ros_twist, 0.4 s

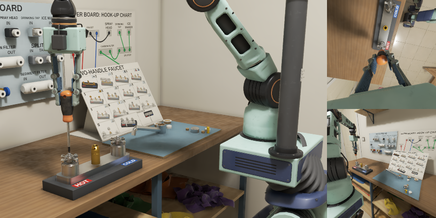R 416 437 261, 0 0 -100, -89 -45 0, 31. Base. Camera -403 1182 467, 55 -81 -21, -82 -57 1

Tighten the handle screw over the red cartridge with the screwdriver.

twist: {linear: {x: 0.004, y: 0.002, z: 0.002}, angular: {x: 0.00, y: 0.00, z: 1.95}}
gripper: {position: 0.000}
cmd_vel: {linear: {x: 0.000, y: 0.000}, angular: {z: 0.000}}
